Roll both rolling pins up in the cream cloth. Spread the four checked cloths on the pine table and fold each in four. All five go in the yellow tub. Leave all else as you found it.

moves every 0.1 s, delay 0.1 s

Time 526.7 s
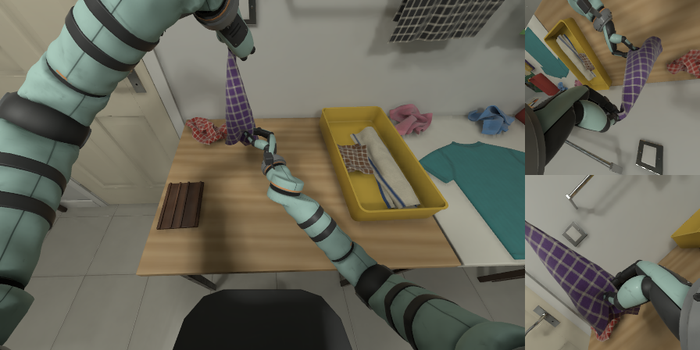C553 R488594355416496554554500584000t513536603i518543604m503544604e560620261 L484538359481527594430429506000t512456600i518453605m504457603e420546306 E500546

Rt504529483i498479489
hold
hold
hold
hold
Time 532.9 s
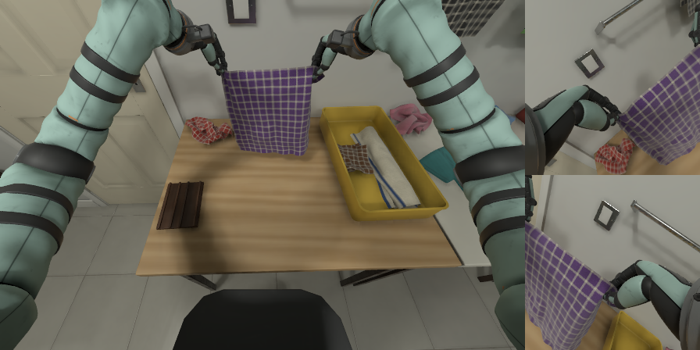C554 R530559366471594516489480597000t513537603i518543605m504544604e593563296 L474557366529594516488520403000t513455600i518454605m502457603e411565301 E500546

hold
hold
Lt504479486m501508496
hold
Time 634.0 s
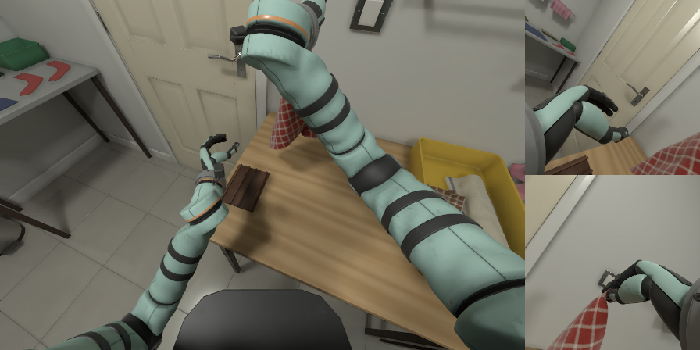C553 R521538363520568570552432552000t512539604i518543606m503539606e551575302 L477589341559509580580500440032t513483604i518439605m503438605e435627241 E500546

hold
hold
hold
hold
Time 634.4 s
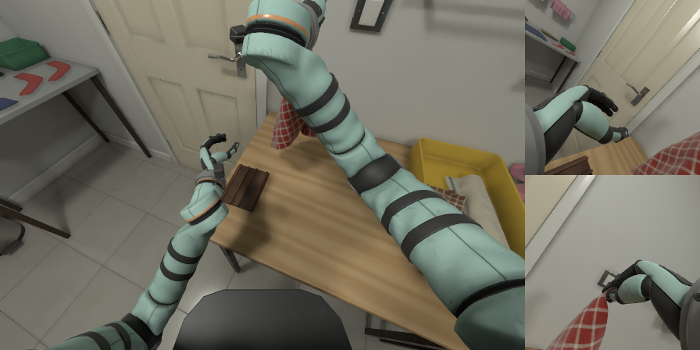C553 R521538363520568570552432552000t512539604i518543606m503539606e551575302 L477589341559509580580500440032t513483604i518439605m503438605e435627241 E500546

B500500498
B500500488
B500500472
B501500457
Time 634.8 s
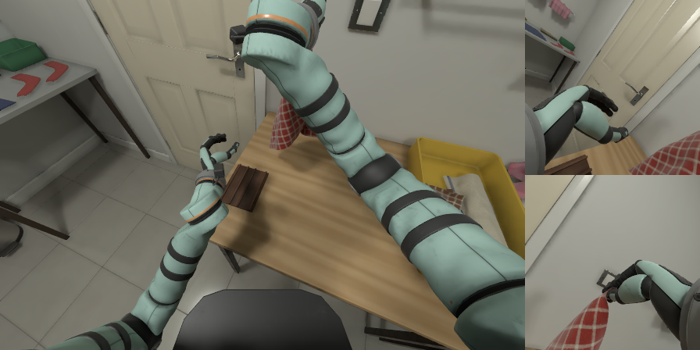C553 R521538363521568570552432552000t512539604i518543606m503539606e552575302 L477589341560509580580500440032t513483604i518439605m503438605e435627241 E500546

B501500446
B501500438
B501500432
B501500433
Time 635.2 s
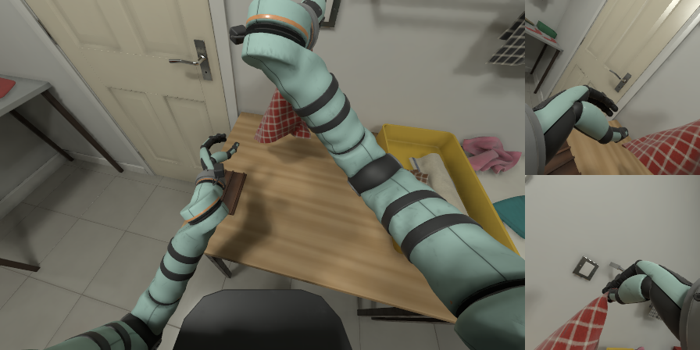C553 R521538363520568570552432552000t512539604i518543606m503539606e551575302 L477589341559509580580500440032t513483604i518439605m503438605e435627241 E500546

B501500438
B500500446
B500500457
B500500472
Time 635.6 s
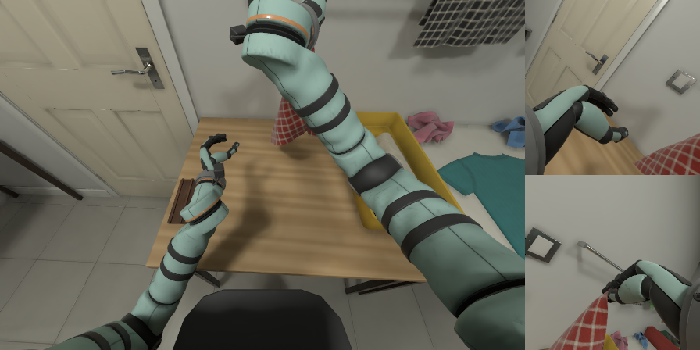C553 R521538363520568570552432552000t512539604i518543606m503539605e551575302 L477589341559509580580501440032t513483604i518439605m503438605e435627241 E500546

B500500488
hold
hold
hold
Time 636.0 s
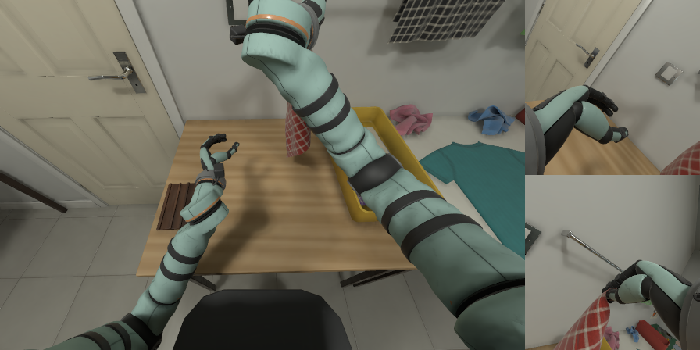C553 R521538363520568570552432552000t513539604i518543606m503538605e551575302 L477589341559509580580501440032t513483604i518439605m503438605e435627241 E500546

hold
hold
hold
hold
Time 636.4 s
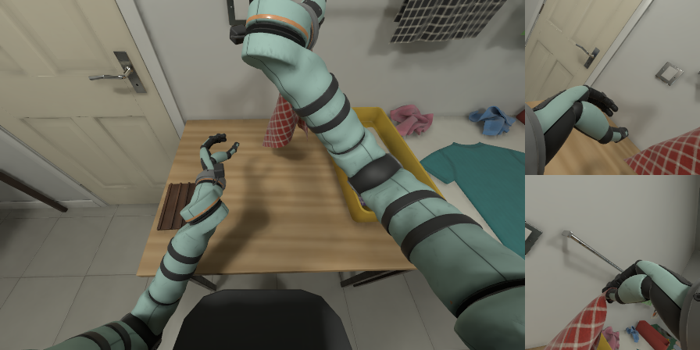C553 R521538363520568570552432552000t513539604i518543606m503537605e551575302 L477589341559509580580501440032t513483604i518439605m503438605e435627241 E500546

hold
hold
hold
hold
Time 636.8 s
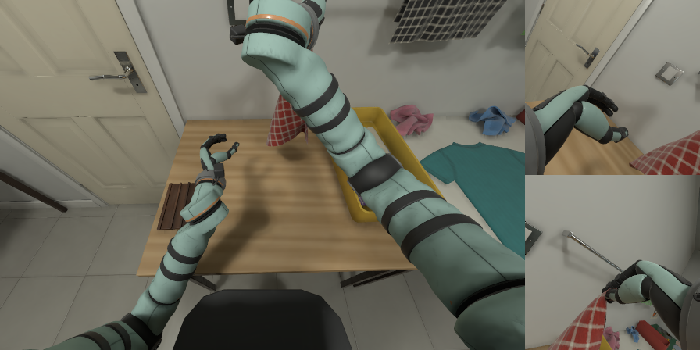C553 R521538363520568570552432552000t513539604i518543606m503537605e551575302 L477589341559509580580500440032t513483604i518439605m503438605e435627241 E500546

hold
hold
hold
hold
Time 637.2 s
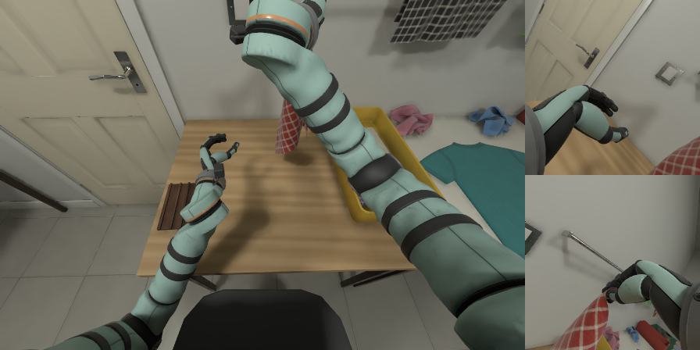C553 R521538363520568570552432552000t513539604i518543606m503537605e551575302 L477589341559509580580500440032t513483604i518439605m503438605e435627241 E500546

hold
hold
hold
hold
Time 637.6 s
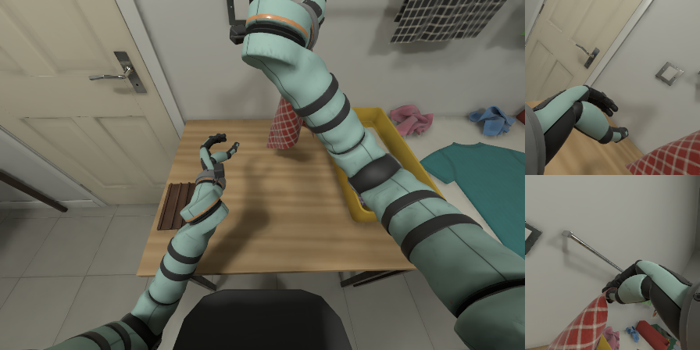C553 R521538363520568570552432552000t513539604i518543606m503537605e551575302 L477589341559509580580500440032t513483604i518439605m503438605e435627241 E500546

hold
hold
hold
hold
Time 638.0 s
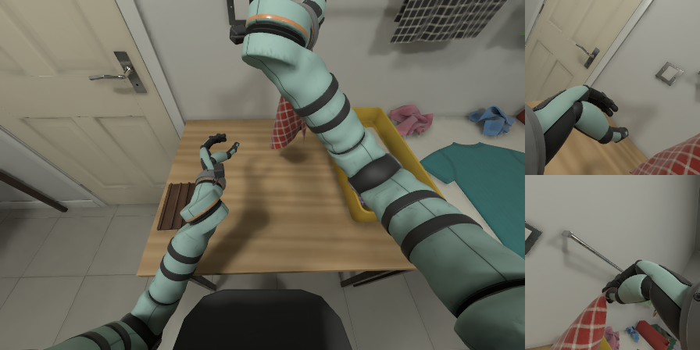C553 R521538363520568570552432552000t513539604i518543606m503537605e551575302 L477589341559509580580500440032t513483604i518439605m503438605e435627241 E500546

hold
hold
hold
hold
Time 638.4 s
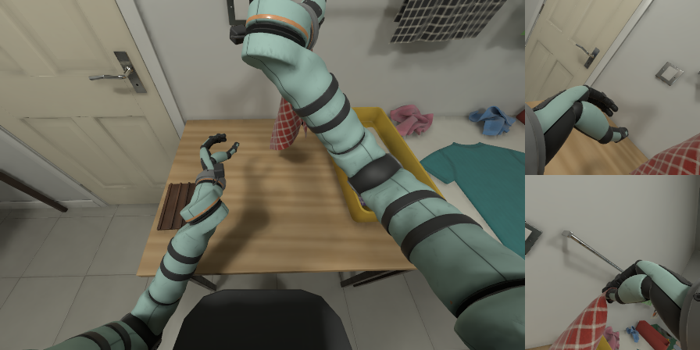C553 R521538363520568570552432552000t513539604i518543606m503537605e551575302 L477589341559509580580500440032t513483604i518439605m503438605e435627241 E500546

hold
hold
hold
hold
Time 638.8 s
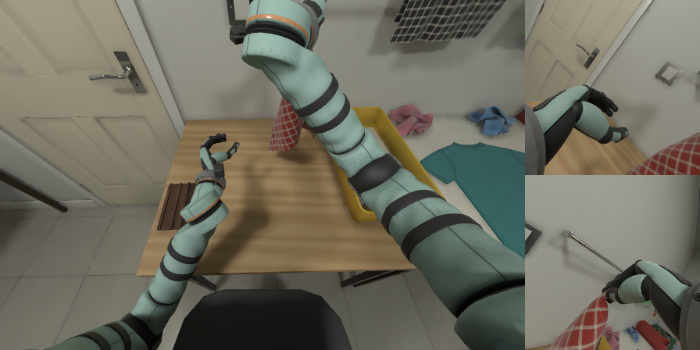C553 R521538363520568570552432552000t513539604i518543606m503537605e551575302 L477589341559509580580500440032t513483604i518439605m503438605e435627241 E500546

hold
hold
hold
hold
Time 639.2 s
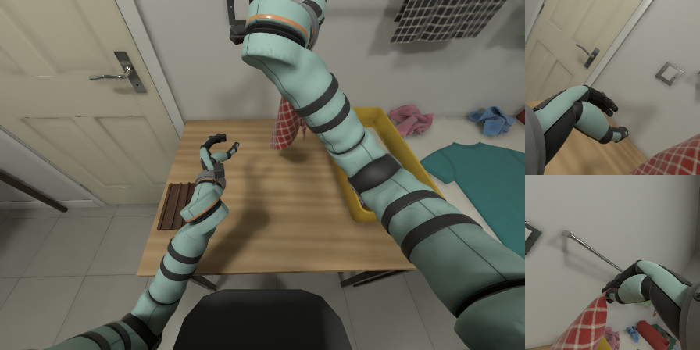C553 R521538363520568570552432552000t513539604i518543606m503537605e551575302 L477589341559509580580500440032t513483604i518439605m503438605e435627241 E500546

hold
hold
hold
hold
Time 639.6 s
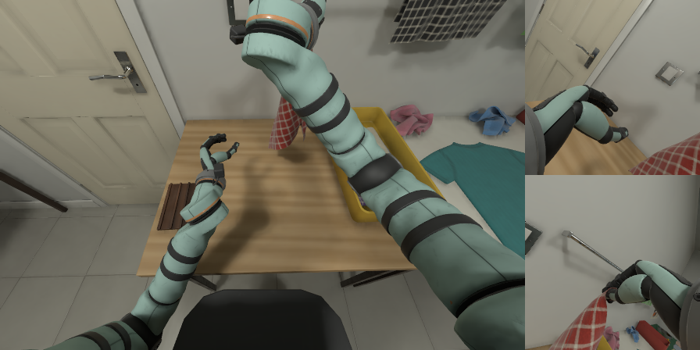C553 R521538363520568570552432552000t513539604i518543606m503537605e551575302 L477589341559509580580500440032t513483604i518439605m503438605e435627241 E500546

hold
hold
hold
hold
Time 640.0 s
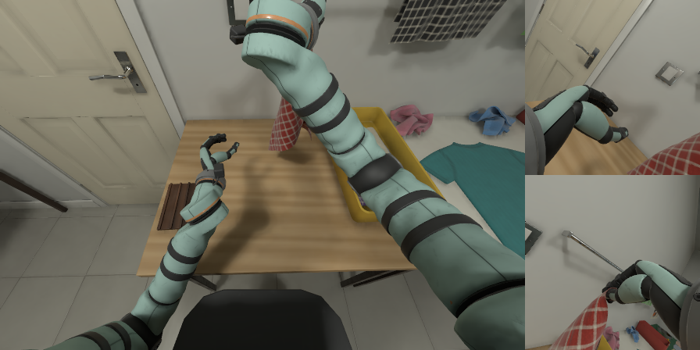C553 R521538363520568570552432552000t513539604i518543606m503537605e551575302 L477589341559509580580500440032t513483604i518439605m503438605e435627241 E500546

hold
hold
hold
hold
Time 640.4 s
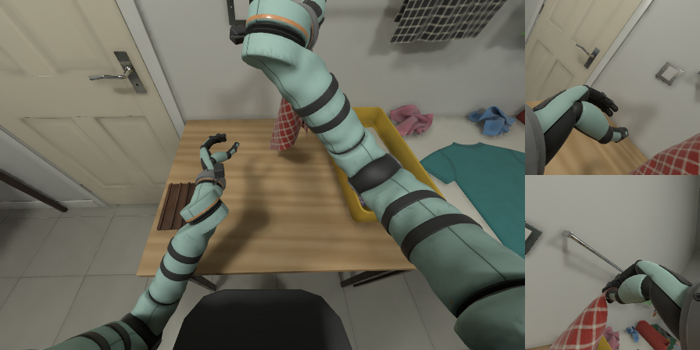C553 R521538363520568570552432552000t513539604i518543606m503537605e551575302 L477589341559509580580500440032t513483604i518439605m503438605e435627241 E500546

hold
hold
hold
hold
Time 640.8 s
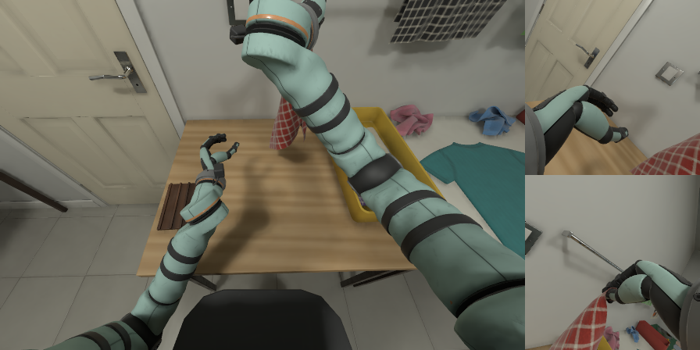C553 R521538363520568570552432552000t513539604i518543606m503537605e551575302 L477589341559509580580500440032t513483604i518439605m503438605e435627241 E500546

hold
hold
hold
hold
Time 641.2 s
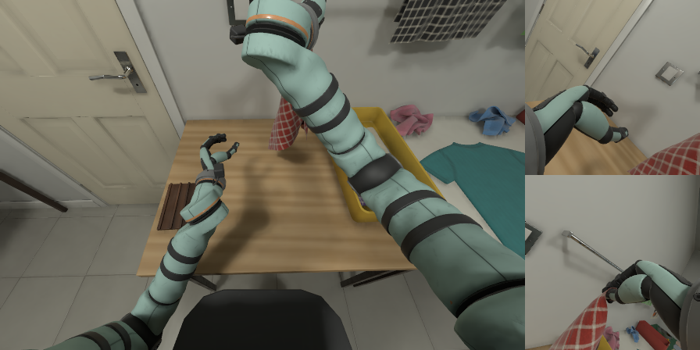C553 R521538363520568570552432552000t513539604i518543606m503537605e551575302 L477589341559509580580500440032t513483604i518439605m503438605e435627241 E500546

hold
hold
hold
hold
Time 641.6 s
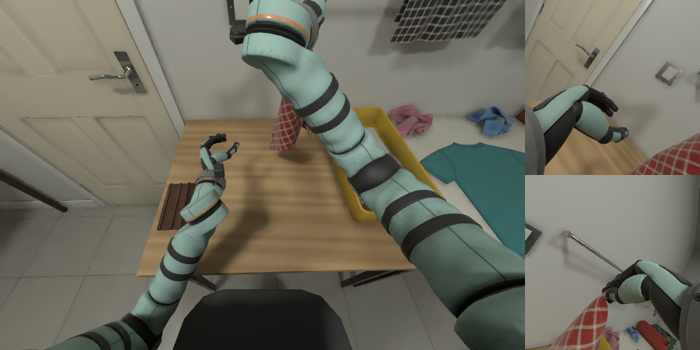C553 R521538363520568570552432552000t513539604i518543606m503537605e551575302 L477589341559509580580500440032t513483604i518439605m503438605e435627241 E500546

hold
hold
hold
hold
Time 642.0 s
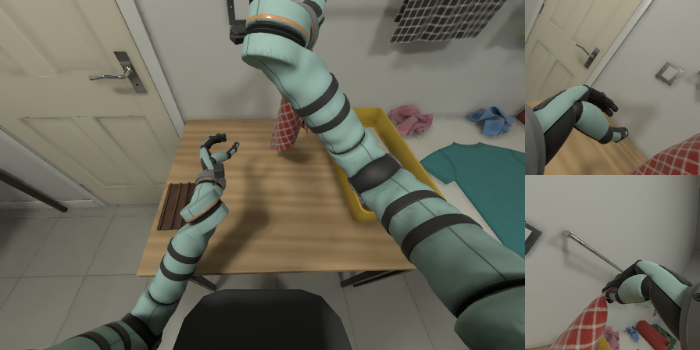C553 R521538363520568570552432552000t513539604i518543606m503537605e551575302 L477589341559509580580500440032t513483604i518439605m503438605e435627241 E500546

hold
hold
hold
hold
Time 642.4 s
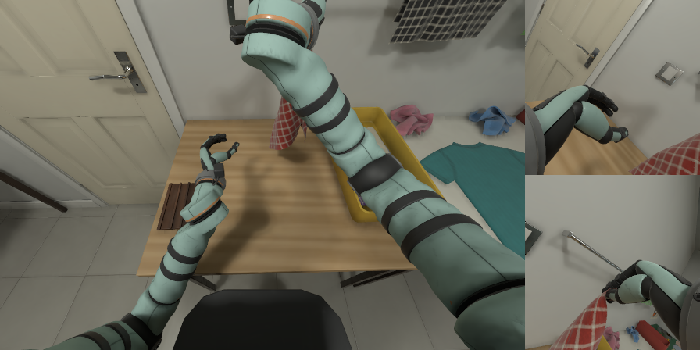C553 R521538363520568570552432552000t513539604i518543606m503537605e551575302 L477589341559509580580500440032t513483604i518439605m503438605e435627241 E500546

hold
R502498498499502501500 L502499498
R504497498498505502500 L505501497500499500500
R506496498497508503500 L508502496
R508496498497510503500 L509502495500498500500
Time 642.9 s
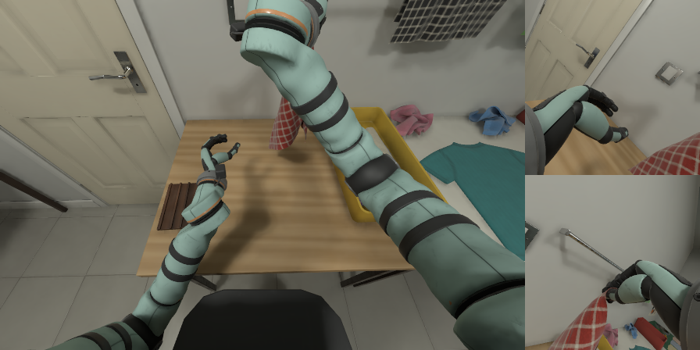C553 R522538363522570568555433551000t513539604i518543606m503537605e549575302 L478590341559509580581500441032t513483604i518439605m503438605e436627241 E500546

R508496497496510503500 L509502494
R508495497496510503500 L510503494501499500500
R508495498496510503500 L510503495501498500500
R509496498496511504500 L509503495t500501500i500499500
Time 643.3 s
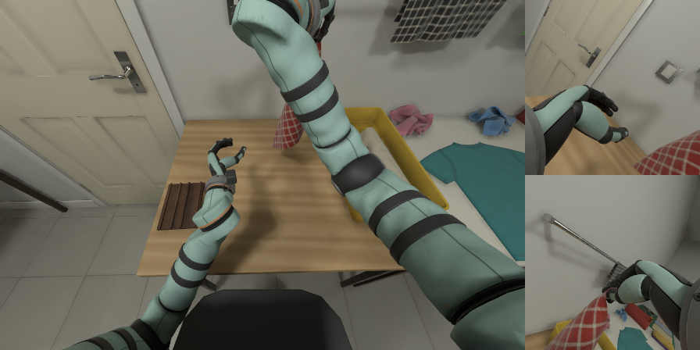C553 R526536362528575560565439546000t513539604i518543606m503537605e542573302 L482592339557508582582501443032t513483604i518439605m503438605e440627238 E500546

R509496498497511504500 L510503495500499500500
R508495497497510503500 L510502495500498499500e507500498
R508495497496510503500 L509502495e504500500
R508496498496510504500 L509503495500499500500e502500501
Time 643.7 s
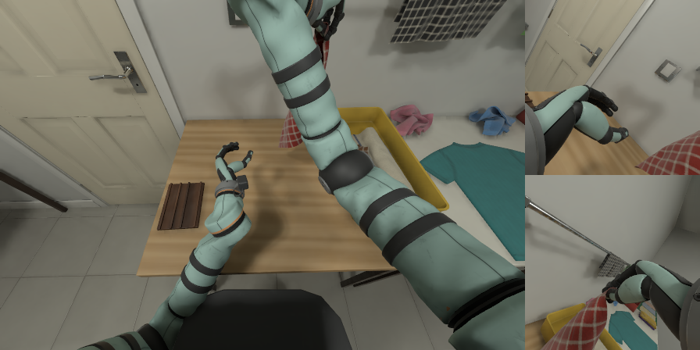C553 R530535361532580551575446537000t513539604i518544606m503537605e535570301 L486593337555508583584500445033t512483604i518438605m503438605e444627236 E500546

R509496498497510504500e493488501 L510503494500498500500e501499502
R509495498497510503500 L510502494e501499503
R509495498496510503500 L510502495500499500500e502500503
R509495498496510503500 L510503495500498500500t500501500i500499500m500499500e502500503
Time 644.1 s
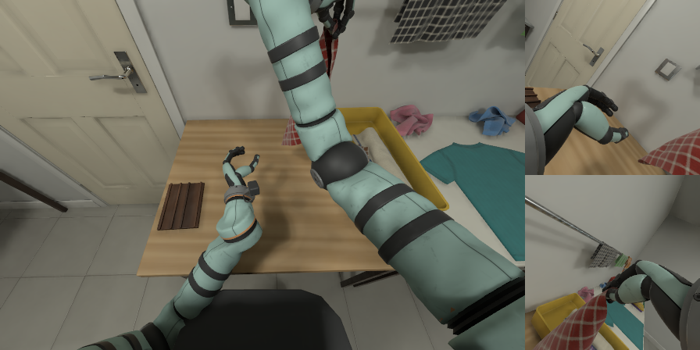C553 R533534361535585541583452528000t513539604i518544606m503537605e531565301 L490595335553508585585500447033t512483604i518438605m503438605e445627236 E500546

R509495498496510503500 L509502495e502499503
R509496497496511504500 L510502495500499500500e502499503
R509496497497511504500 L509503495501498500500e502500503
R508495498497510503500 L509503494e502500503
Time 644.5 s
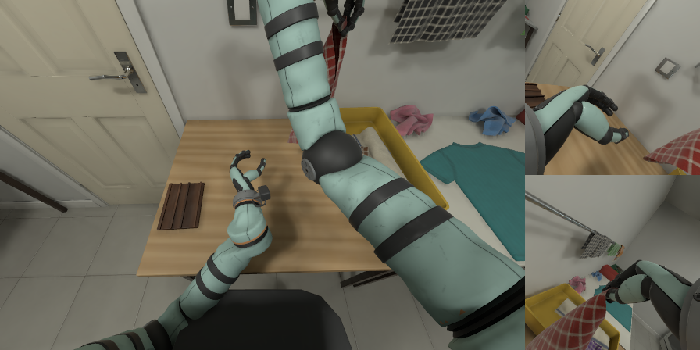C553 R537533360535589529590459517000t513539604i518544606m503537605e525559300 L494597333551508586586500449034t512484604i518437605m503437605e446627237 E500546

R508495498496509503500 L510502494500499500500e503499504
R506497498497507502500 L510502495500498500500e503499504
R503498498 L508502496e502499505
L505501497e500499505
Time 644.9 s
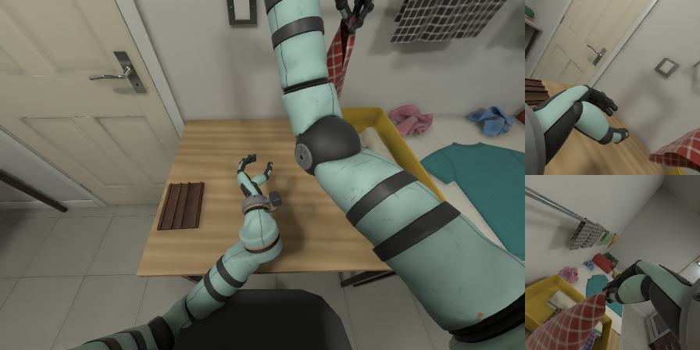C553 R541532359534592520593464507000t513539604i518544606m503537605e522553299 L498599331548507587588500452035t512484604i518437605m503437605e447627238 E500546

L502500498e499500503
Le500500502
hold
hold
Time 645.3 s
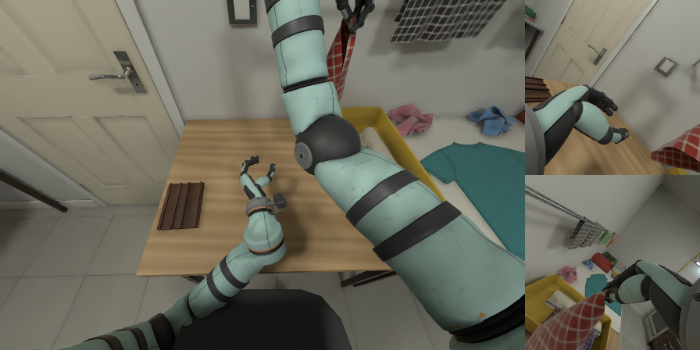C553 R541532359535592520593463506000t513539604i518544606m503537605e522552299 L499599331548507588588500452035t512484604i518437605m503437605e447626239 E500546

hold
hold
R501498498500501501500
hold
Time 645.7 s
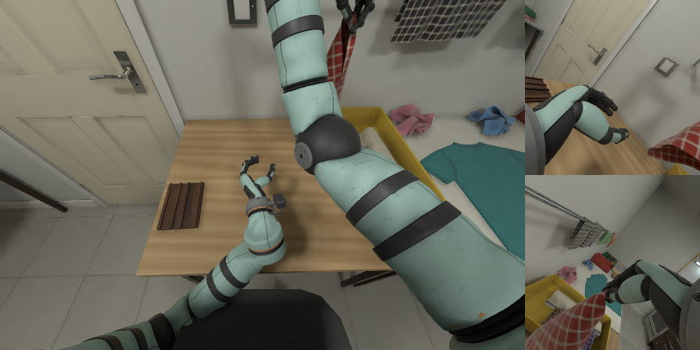C553 R541532359535592520593463506000t513539604i518544606m503537605e522552299 L499599331548507588588500452035t512484604i518437605m503437605e447626239 E500546

R501499498500500500500
hold
R500498499
R500498499
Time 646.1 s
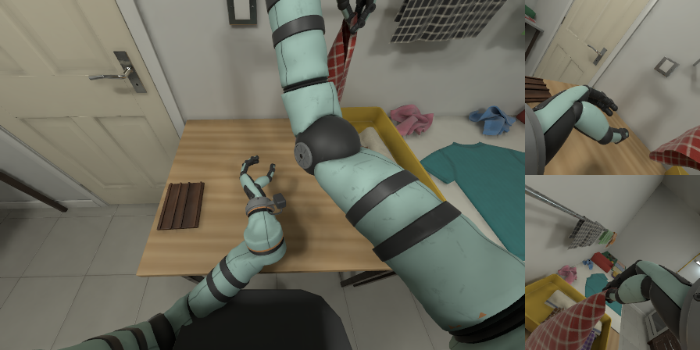C553 R541532359534592520593464506000t513539604i518544606m503537605e522553299 L499599331548507587588500452035t512484604i518437605m503437605e447626239 E500546

hold
hold
hold
hold
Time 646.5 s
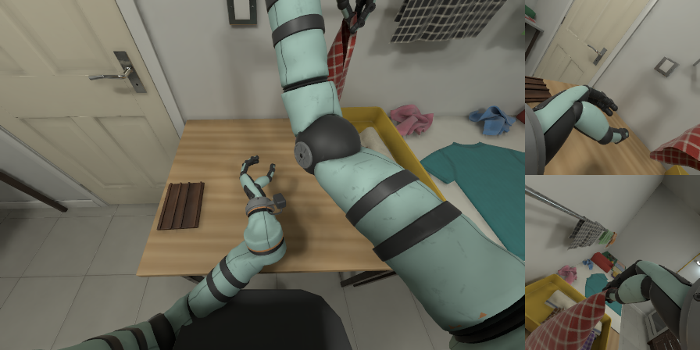C553 R541532359534592520593464506000t513539604i518544606m503537605e522552299 L499599331548507587588500452035t512484604i518437605m503437605e447626239 E500546

hold
hold
hold
hold
hold
